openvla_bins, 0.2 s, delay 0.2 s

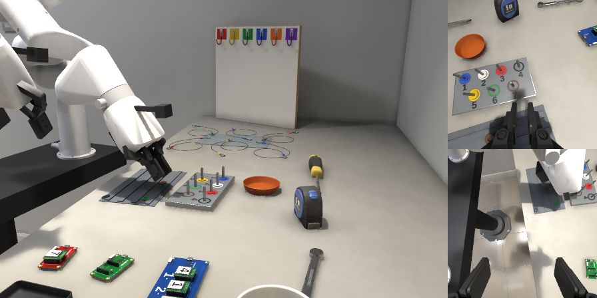R -345 -42 670, 12 75 65, 92 16 -35, 89. L -139 36 822, 53 85 -2, -49 28 -83, 15. Camera 336, 0 -96 -28

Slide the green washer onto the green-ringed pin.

128 128 128 128 128 128 255 129 128 128 128 128 129 44
